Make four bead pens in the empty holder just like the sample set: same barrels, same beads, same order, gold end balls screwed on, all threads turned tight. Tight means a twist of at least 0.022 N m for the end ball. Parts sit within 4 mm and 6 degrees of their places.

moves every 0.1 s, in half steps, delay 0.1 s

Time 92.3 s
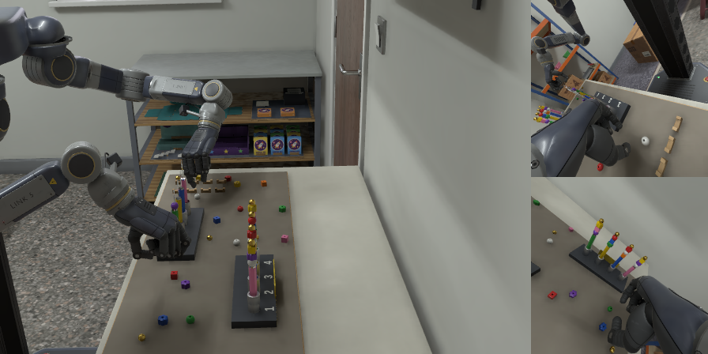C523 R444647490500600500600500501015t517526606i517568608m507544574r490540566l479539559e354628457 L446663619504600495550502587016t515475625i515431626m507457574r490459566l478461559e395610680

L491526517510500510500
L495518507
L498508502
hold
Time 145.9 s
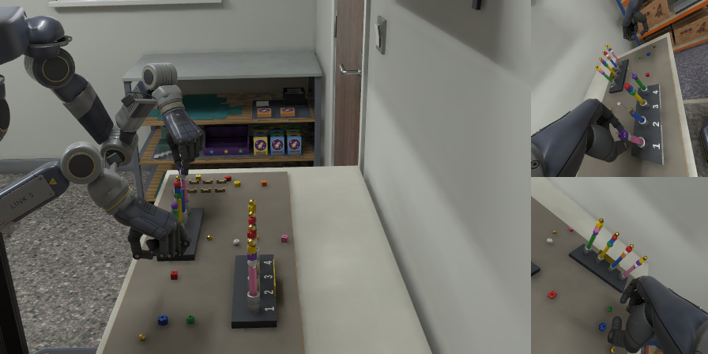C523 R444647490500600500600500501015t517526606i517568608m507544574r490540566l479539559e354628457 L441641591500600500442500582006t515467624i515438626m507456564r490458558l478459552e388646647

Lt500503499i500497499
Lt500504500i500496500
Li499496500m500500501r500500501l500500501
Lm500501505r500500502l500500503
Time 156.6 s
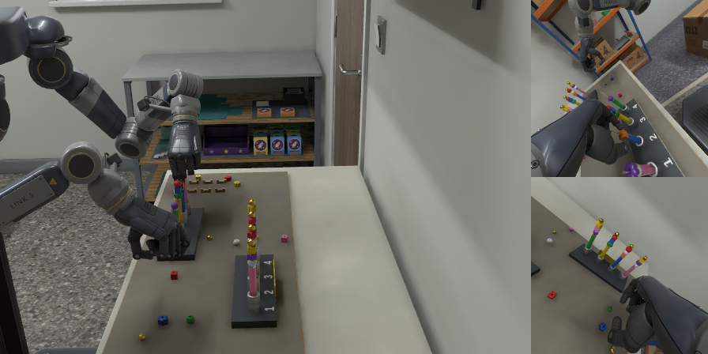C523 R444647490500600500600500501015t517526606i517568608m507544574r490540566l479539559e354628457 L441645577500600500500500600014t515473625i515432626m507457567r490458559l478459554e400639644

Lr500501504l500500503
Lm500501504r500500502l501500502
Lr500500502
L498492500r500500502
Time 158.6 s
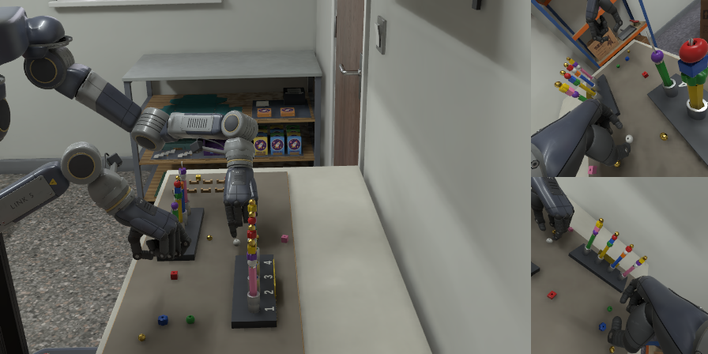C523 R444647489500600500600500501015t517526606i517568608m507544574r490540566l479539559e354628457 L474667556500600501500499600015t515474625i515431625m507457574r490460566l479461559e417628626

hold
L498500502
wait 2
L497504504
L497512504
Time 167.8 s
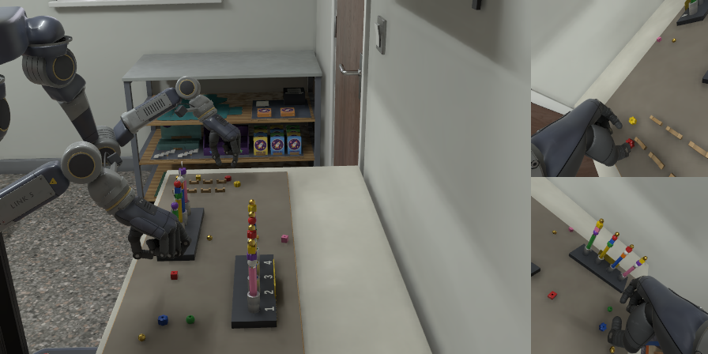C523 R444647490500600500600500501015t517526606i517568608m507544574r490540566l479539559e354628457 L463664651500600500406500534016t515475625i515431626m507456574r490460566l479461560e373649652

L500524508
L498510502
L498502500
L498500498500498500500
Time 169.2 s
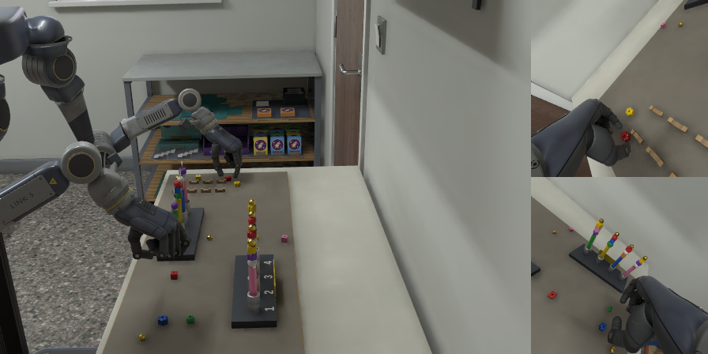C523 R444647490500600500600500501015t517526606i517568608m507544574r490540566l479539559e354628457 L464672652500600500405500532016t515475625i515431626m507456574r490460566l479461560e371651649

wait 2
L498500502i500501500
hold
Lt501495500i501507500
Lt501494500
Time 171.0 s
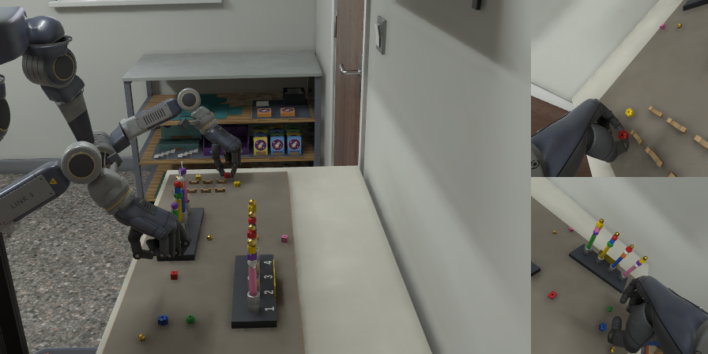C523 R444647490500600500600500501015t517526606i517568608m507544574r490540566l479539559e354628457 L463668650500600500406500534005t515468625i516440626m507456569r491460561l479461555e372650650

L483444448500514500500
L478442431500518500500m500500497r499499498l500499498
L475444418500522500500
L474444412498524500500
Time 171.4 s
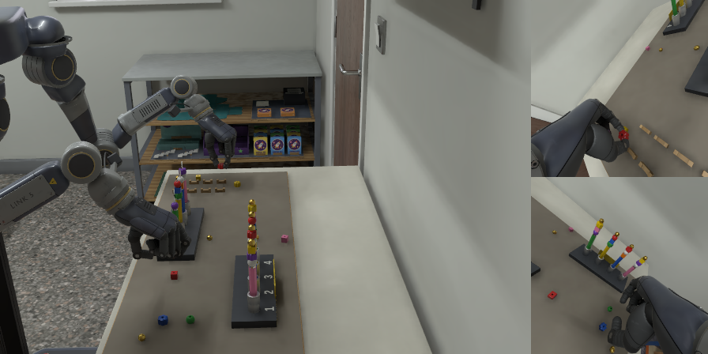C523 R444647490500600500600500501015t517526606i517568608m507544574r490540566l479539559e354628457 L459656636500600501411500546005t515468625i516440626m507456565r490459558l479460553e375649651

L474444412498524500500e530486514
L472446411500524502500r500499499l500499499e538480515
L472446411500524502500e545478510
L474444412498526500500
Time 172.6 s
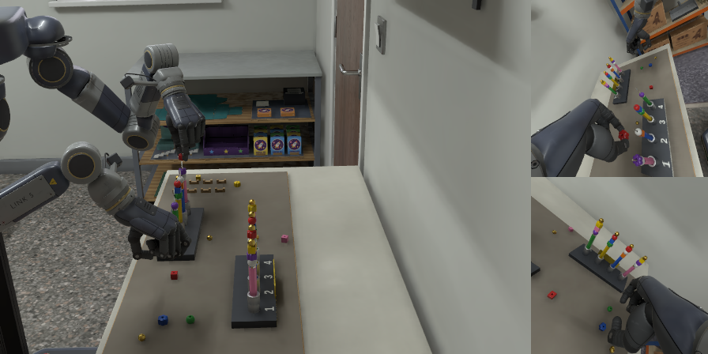C523 R444647489500600500600500501015t517526606i517568608m507544574r490540566l479539559e354628457 L442629579500600501448499585005t515468625i516440626m507456565r490458557l478459552e406634646

L493508484498504500500
hold
hold
L498500502t502491498r500499500
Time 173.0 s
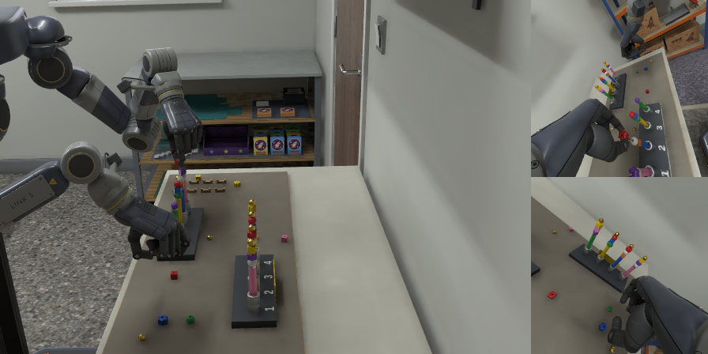C523 R444647490500600500600500501015t517526606i517568608m507544574r490540566l479539559e354628457 L442630576500600500450500586005t515468625i516440626m507456565r490458557l478459552e405635645

hold
hold
L500500502
L499504504
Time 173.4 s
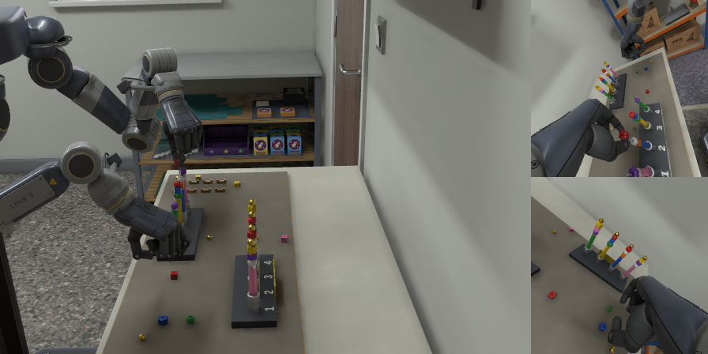C523 R444647490500600500600500501015t517526606i517568608m507544574r490540566l479539559e354628457 L442630576500600500450500586005t516468625i516440626m507456565r490458557l478459552e405635645

L497508504e492504509
L497512506
L497514506
L498514502
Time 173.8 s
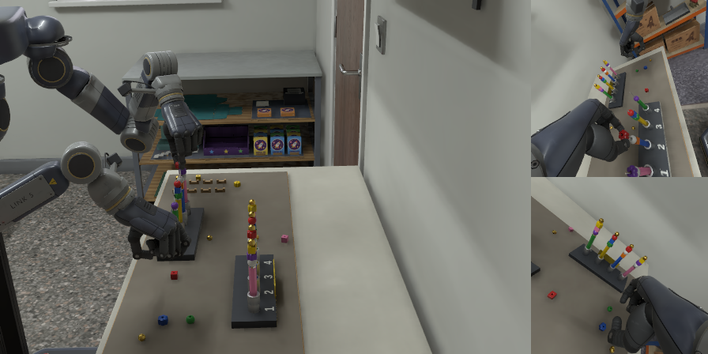C523 R444647490500600500600500501015t517526606i517568608m507544574r490540566l479539559e354628457 L442633577500600500450500586005t516468625i516440626m507456565r490458557l478459552e403637646

L498518502
L498522502
L496518499
L496512499
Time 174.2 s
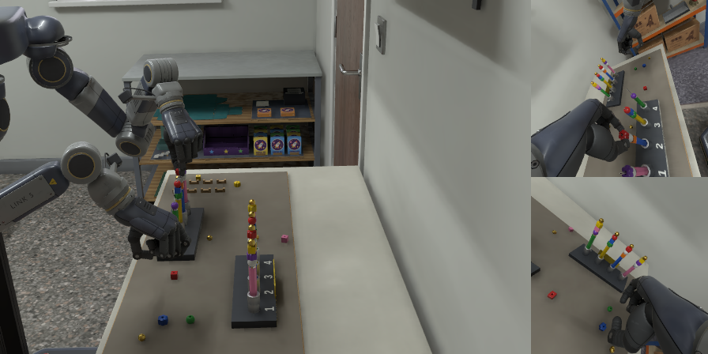C523 R444647490500600500600500501015t517526606i517568608m507544574r490540566l479539559e354628457 L441637577500600500450500586005t516468625i516440626m507456565r490458557l478459552e400639645

L498506502
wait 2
Lt501493498i501507498
Lt500498499i500502499
Lt500501500i500499500
Lt500502500i500498500
Lt500503500i500497500
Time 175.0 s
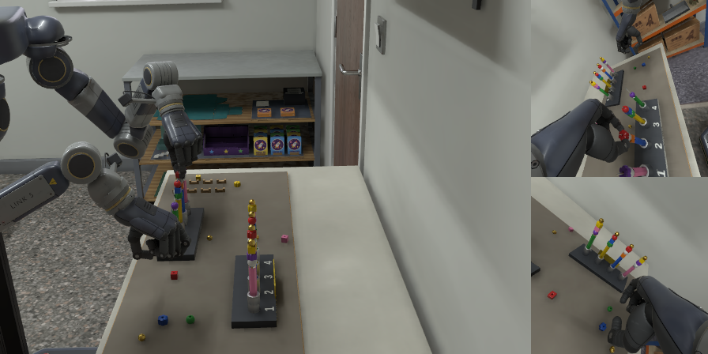C523 R444647490500600500600500501015t517526606i517568608m507544574r490540566l479539559e354628457 L441638577500600500450500586007t516469625i516438626m507456565r490458557l478459552e399640645

Lt500504500i499496500
Lt500505500i499494500m500500502r500502503l500501503
Lt499503500i499496500r500502504
Lt500501500m499501507r500503504
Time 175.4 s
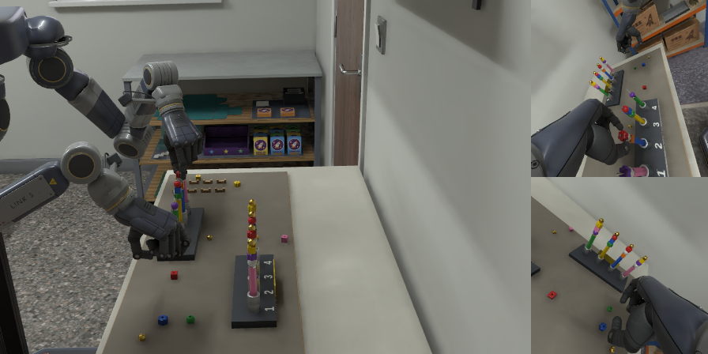C523 R444647490500600500600500501015t517526606i517568608m507544574r490540566l479539559e354628457 L441638577500600500450500586014t515474625i515433626m507456566r490459560l478460554e399640645

Lr500502503l501502503
Lt500499500m500499504r500501503l501502503
Lm500500502
L498496502i500501499m500500502r500500502l500500502
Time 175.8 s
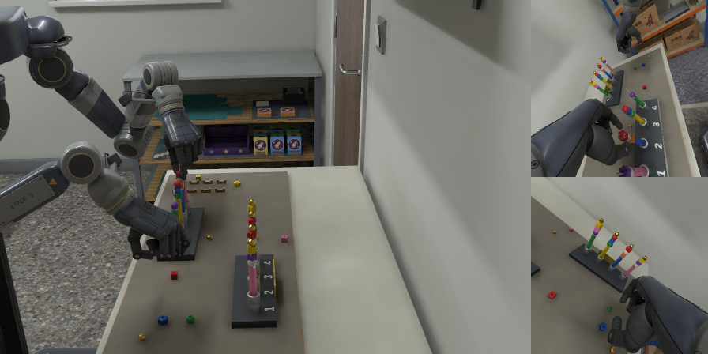C523 R444647490500600500600500501015t517526606i517568608m507544574r490540566l479539559e354628457 L441638577500600500450500586014t515473625i515432626m506456572r490461564l479462557e399640645

L498488502m500500502r500499502
L500476500m500500502
L509464498500498500500l500499501
L521460496500492500500m500500501
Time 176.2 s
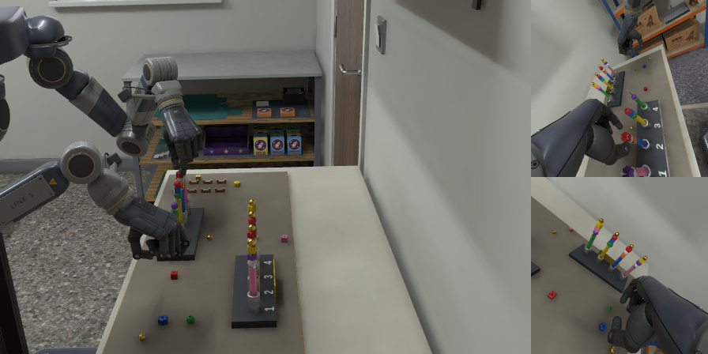C523 R444647490500600500600500501015t517526606i517568608m507544574r490540566l479539559e354628457 L442633576500600500449500586013t515473625i515433625m506457574r490460566l478461559e403637645

L538472491500486500500
L558490484500482500500
L575514479498476500500
L586536477498472498500
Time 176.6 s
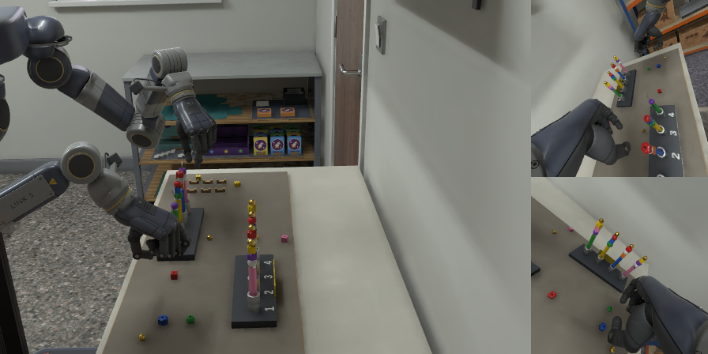C523 R444647490500600500600500501015t517526606i517568608m507544574r490540566l479539559e354628457 L455631573499600500437500578013t515473625i515433625m506457574r490460566l478461559e410632642

L588550478500470498500
L586556477500470498500e512494478
L586558475500472498500
L588556478500472498500
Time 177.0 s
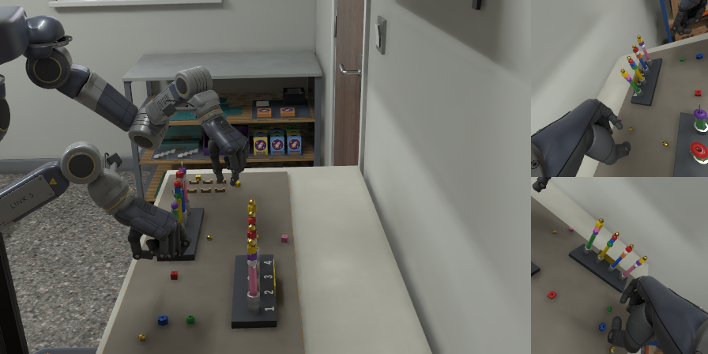C523 R444647490500600500600500501015t517526606i517568608m507544574r490540566l479539559e354628457 L475643567499600500422499563013t515473625i515433625m506457574r490460566l478461559e413630636

L588556478498470498500
L586556477499470496500
L579558478501472496500
L573558481500476498500
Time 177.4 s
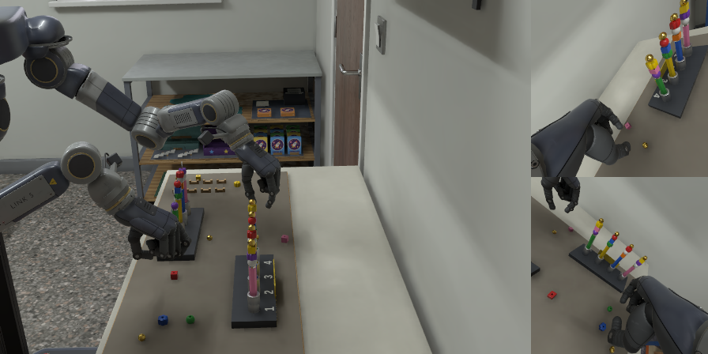C523 R444647489500600500600500501015t517526606i517568608m507544574r490540566l479539559e354628457 L494655562499600500410499544013t515473625i515433625m506457574r490460566l478461559e418626626

L556554486498482498500
L536548493499486496500
L519538497
L506524501500498498500
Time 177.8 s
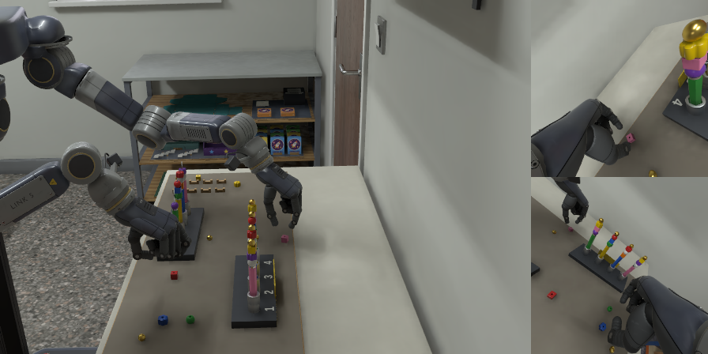C523 R444647489500600500600500501015t517526606i517568608m507544574r490540566l479539559e354628457 L503666559500600500406500535013t515473625i515433625m506457574r490460566l478461559e419624620

L500512502
hold
hold
hold
L497504504
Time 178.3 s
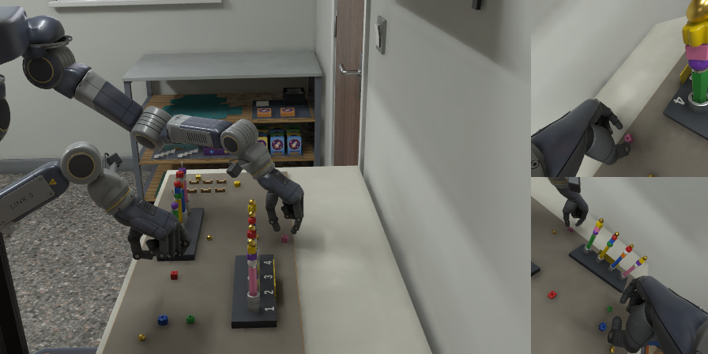C523 R444647489500600500600500501015t517526606i517568608m507544574r490540566l479539559e354628457 L503667559500600500406500535013t515473625i515433625m506457574r490460566l478461559e419625619

L497512504500502500500
L497520504
L498522502498502500500
L498518502
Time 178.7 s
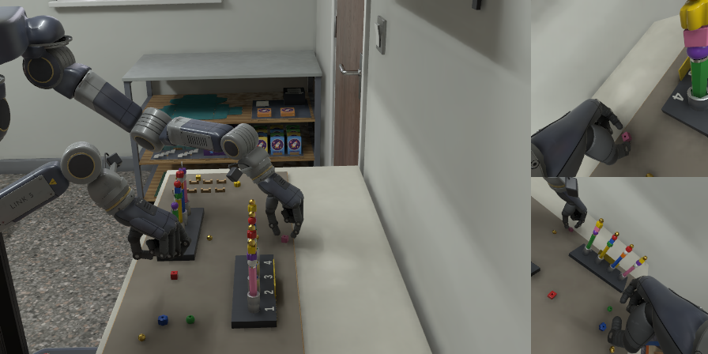C523 R444647489500600500600500501015t517526606i517568608m507544574r490540566l479539559e354628457 L503672559500600500407500536013t515473625i515433625m506457574r490460566l478461559e418626619

L498512502
hold
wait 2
Lt500494499i500504500
hold
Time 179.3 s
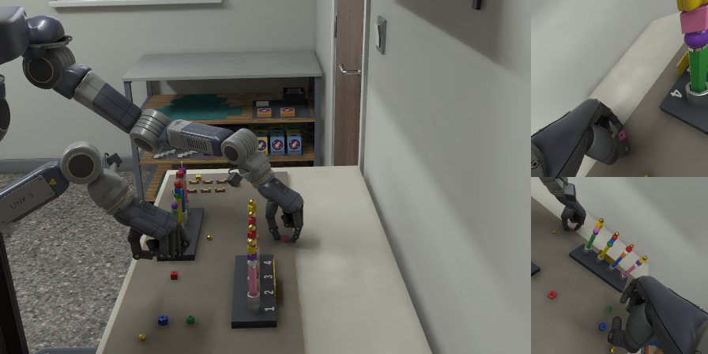C523 R444647489500600500600500501015t517526606i517568608m507544574r490540566l479539559e354628457 L503673559500600500407500536013t515473625i515433625m506457574r490460566l478461559e418626619

Lt500494500i500504500
Lt500497500i500504500
Lt499497500i500504500
Lt500496500i501505500
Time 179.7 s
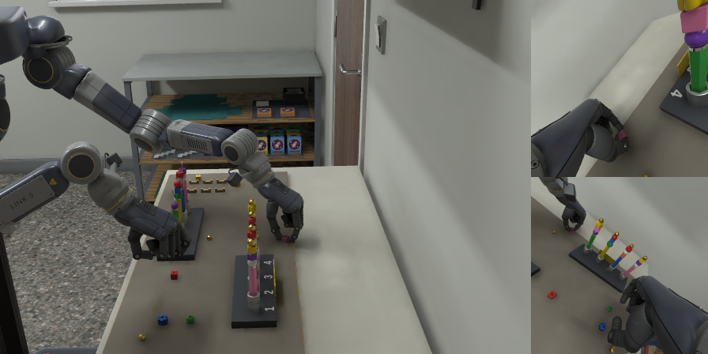C523 R444647489500600500600500501015t517526606i517568608m507544574r490540566l479539559e354628457 L503673559500600500407500536005t515467624i515437625m506457574r490460566l478461559e418626619

Lt500496500i501505500
Lt501500500i500502500
Lt501496498i501506498m500500498r500500499l501500499
Lt501494497i501507497m500500497r500500497l501500497
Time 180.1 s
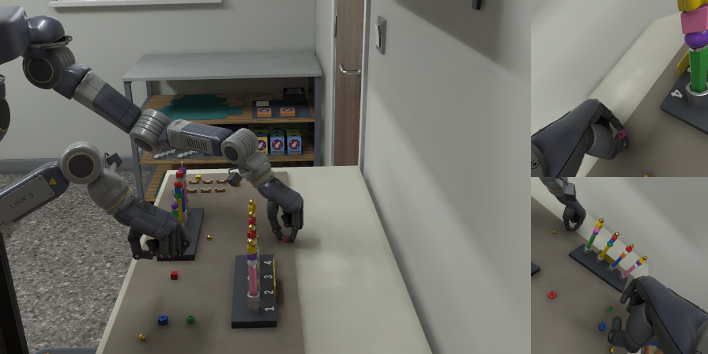C523 R444647490500600500600500501015t517526606i517568608m507544574r490540566l479539559e354628457 L503673559500600500407500536003t515466625i516439626m506457574r490460566l478461559e418626619

L498498502t500491498i501508498m500500497
L498492502m500500497r500500497
L494484501500504500500m500500497r500500497l500500498
L488474500500508500500m500500497l500500498e504494513
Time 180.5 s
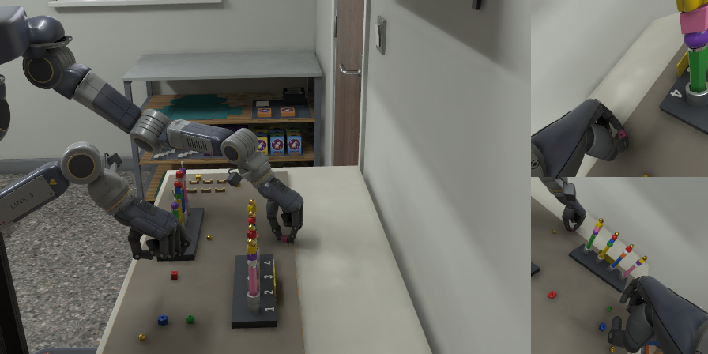C523 R444647489500600500600500501015t517526606i517568608m507544574r490540566l479539559e354628457 L503672559500600500407500536001t515465624i516440626m507457571r490460562l479461556e418626619

L476466498500512500500t501493498m500500497r500500497l500500498
L462458495500520500500
L449456492500528500500i501508497m500500497r500499498l500499498
L439456491500532500500
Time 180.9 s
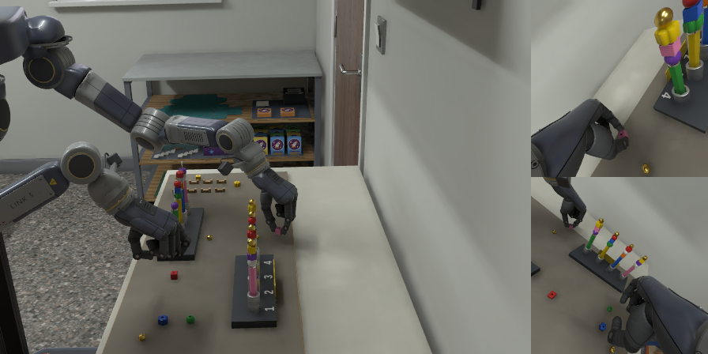C523 R444647489500600500600500501015t517526606i517568608m507544574r490540566l479539559e354628457 L497665558500600500412500548002t515465625i515440626m507456567r490460559l479461554e417628625

L435456488500534500500
L435458488500536500500i501507498m500499498r499499499l500499499
L435458490500538502500
L435456490500538502500
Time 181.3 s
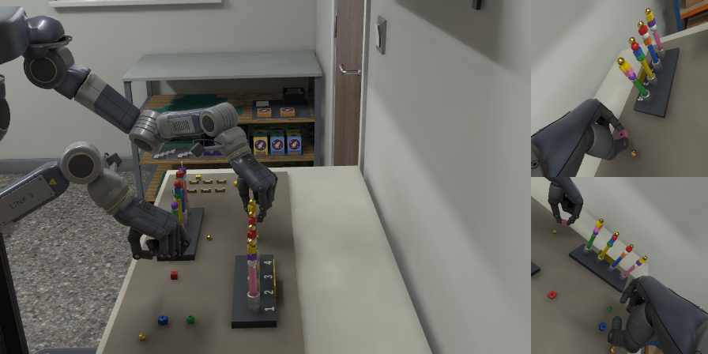C523 R444647489500600500600500501015t517526606i517568608m507544574r490540566l479539559e354628457 L483655555501600500428501569002t515465625i516440625m507456565r490459558l478459552e415630629

L435456490500536502500e505492515
L435456488500536502500
L435454490500536500500
L433454487500536500500
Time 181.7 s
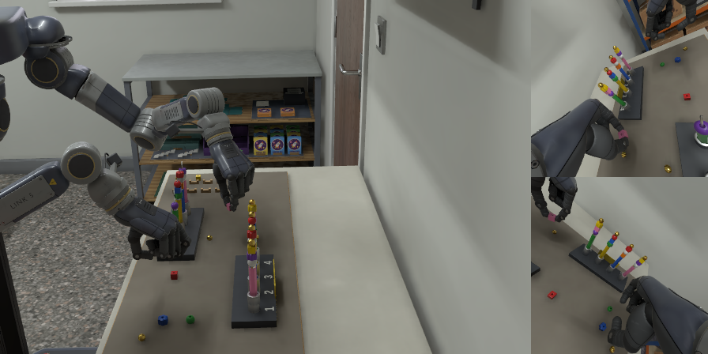C523 R444647490500600500600500501015t517526606i517568608m507544574r490540566l479539559e354628457 L469646553501600500449500586002t515465625i516440626m507455564r490459558l478459552e415629632

L435456488500536502500
L435458488500536502500
L435458490500536502500
L437458490500534500500
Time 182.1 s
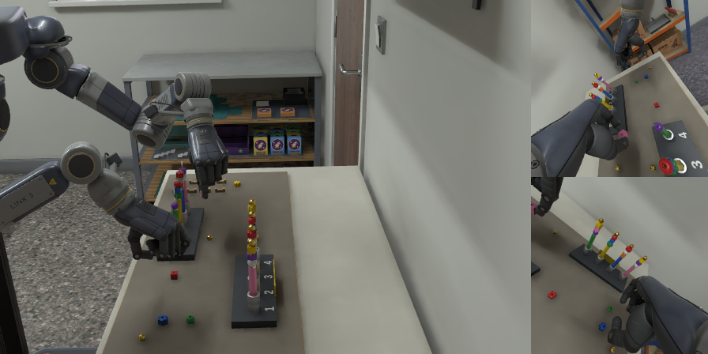C523 R444647489500600500600500501015t517526606i517568608m507544574r490540566l479539559e354628457 L454637550501600500475500597002t515465625i516440626m507455564r490459558l478459552e417627631

L445464490500530500500
L453474491500526502500
L466486496500518502500
L480496498500510502500
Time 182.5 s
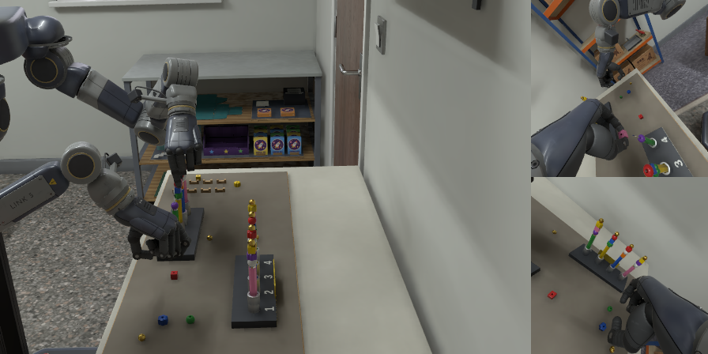C523 R444647489500600500600500501015t517526606i517568608m507544574r490540566l479539559e354628457 L443630548500600500496500600002t515465625i516440626m507455564r490459558l478459552e419625629

L490500500500506500500
hold
hold
hold
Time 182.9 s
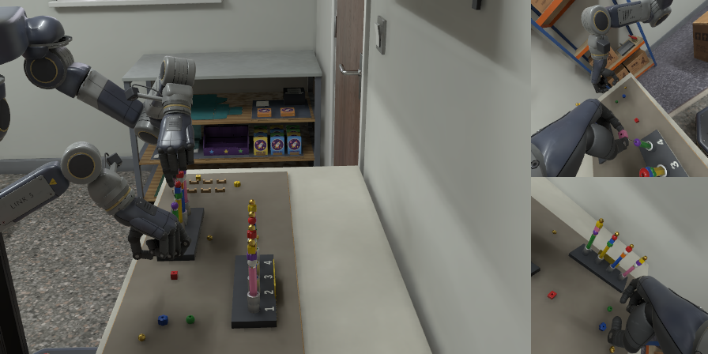C523 R444647489500600500600500501015t517526606i517568608m507544574r490540566l479539559e354628457 L442630548500600500500500600002t515465625i516440626m507455564r490459558l478459552e419625629

L499502504
L499506506
L499510508
L499512506
L499516504
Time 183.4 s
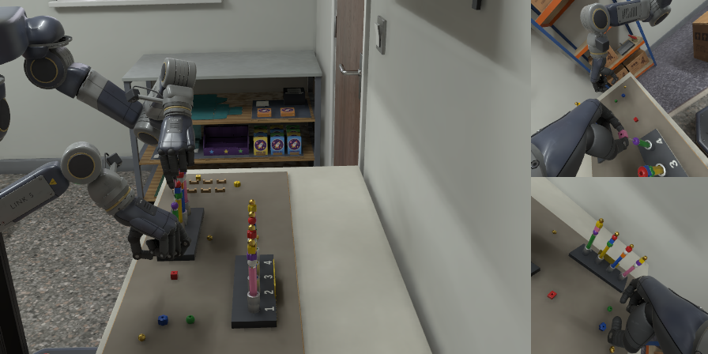C523 R444647490500600500600500501015t517526606i517568608m507544574r490540566l479539559e354628457 L442632549500600500500500600002t515465625i516440626m507455564r490459558l478459552e417626630

L499520504
L497528504e490512510
L496532501
L496528501
